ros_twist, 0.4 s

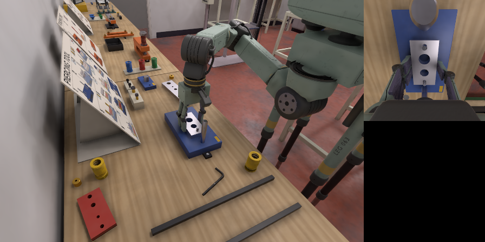R 541 -133 51, 0 0 -100, -100 0 0, 56. Base. Camera 792 313 477, -33 -69 -64, -91 41 3

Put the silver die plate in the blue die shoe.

twist: {linear: {x: 0.000, y: 0.000, z: -0.005}, angular: {x: 0.00, y: 0.00, z: 0.00}}
gripper: {position: 0.068}
cmd_vel: {linear: {x: 0.000, y: 0.000}, angular: {z: 0.000}}
